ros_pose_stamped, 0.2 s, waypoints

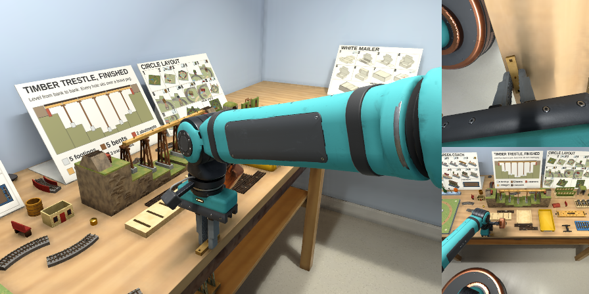R 417 231 14, 0 0 -100, 59 80 0, 13. Base. Camera -134 241 445, 92 -6 -38, -7 -100 -1
pose: {position: {x: 0.4170, y: 0.2305, z: 0.0137}, orientation: {x: -0.312, y: -0.950, z: -0.001, w: 0.000}}
gripper: {position: 0.0131}
base: {forward: 0.0000, left: 0.0000, turn_left: 0.000}

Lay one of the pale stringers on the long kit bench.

pose: {position: {x: 0.4169, y: 0.2307, z: 0.0127}, orientation: {x: -0.313, y: -0.950, z: -0.001, w: 0.000}}
gripper: {position: 0.0271}
base: {forward: 0.0001, left: -0.0001, turn_left: 0.000}
